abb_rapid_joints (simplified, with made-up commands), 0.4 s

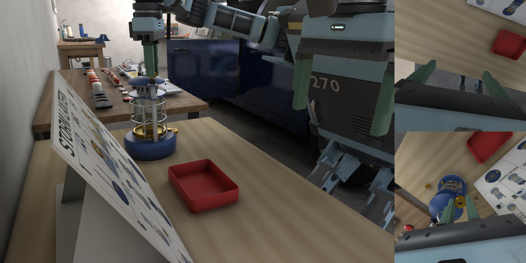R joints 136 32 -91 79 -77 100 -96, 577 -194 240, 0 0 -100, 57 82 0, 25. L joints 130 49 -78 107 -77 106 -119, 476 242 238, 0 0 -100, 0 -100 0, 110. Torso joints 372. Base. Camera 810 469 349, -44 -82 -36, -88 48 0
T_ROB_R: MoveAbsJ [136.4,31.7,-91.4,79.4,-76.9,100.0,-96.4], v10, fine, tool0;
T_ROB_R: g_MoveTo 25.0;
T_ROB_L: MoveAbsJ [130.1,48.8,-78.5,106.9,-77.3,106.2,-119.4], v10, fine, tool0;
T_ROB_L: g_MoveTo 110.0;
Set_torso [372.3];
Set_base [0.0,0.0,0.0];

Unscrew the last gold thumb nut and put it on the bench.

T_ROB_R: MoveAbsJ [135.0,31.6,-89.2,79.2,-78.5,101.3,-148.2], v30, fine, tool0;
T_ROB_R: g_MoveTo 0.0;
T_ROB_L: MoveAbsJ [130.2,48.7,-78.4,106.8,-77.3,106.3,-119.4], v10, fine, tool0;
Set_base [0.1,0.0,0.0];
